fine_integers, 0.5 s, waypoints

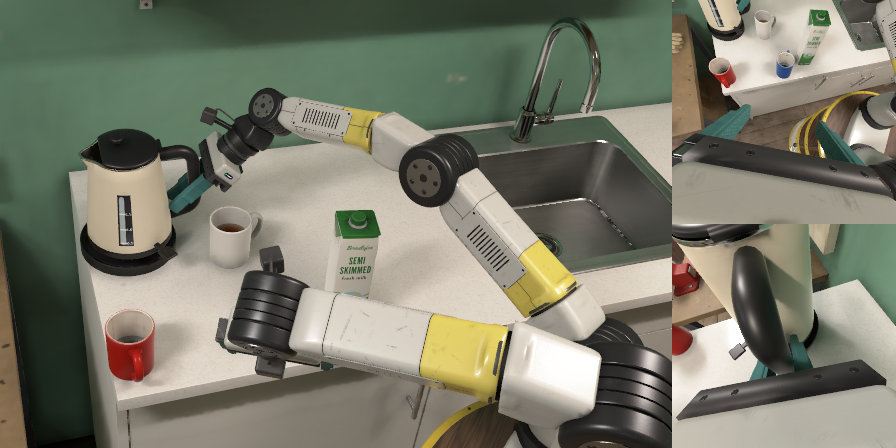R 900 -225 1011, 53 44 -72, 64 -76 0, 23. L 466 199 1248, 17 -53 -83, -95 -31 0, 110. Camera 151 921 2140, 26 -72 -65, -90 -43 11
90012,-22456,101108,-25392,-9302,-10185,2295,46601,19905,124821,21973,-16039,6690,11000

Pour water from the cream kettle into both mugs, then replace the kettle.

90062,-22495,99745,-25449,-8669,-10696,20,46591,19910,124824,21973,-16036,6687,11000
